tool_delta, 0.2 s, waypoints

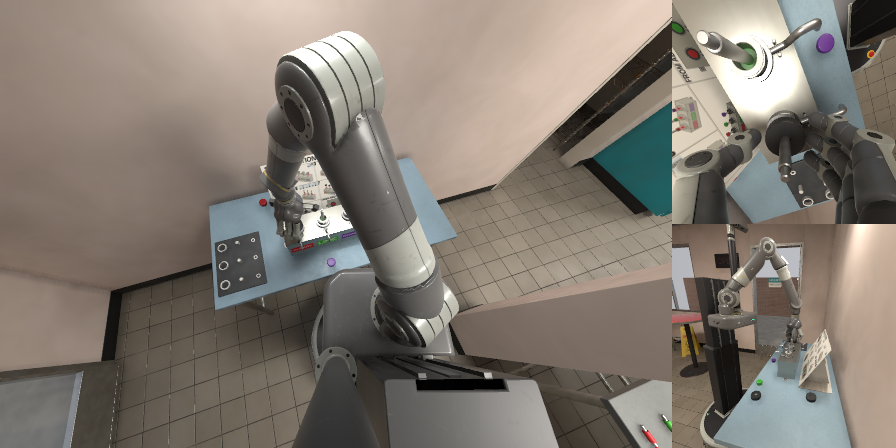R -158 778 396, 0 100 1, -17 1 -98, 60, tips 0 -43 176, 30 40 178, 0 41 178, -30 40 178. Base. Head 0 63. Camera 945, 0 89 45, 100 0 0

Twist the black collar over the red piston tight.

R500500503499500474491t500506500i500495500m500495500r500495500 B500500500
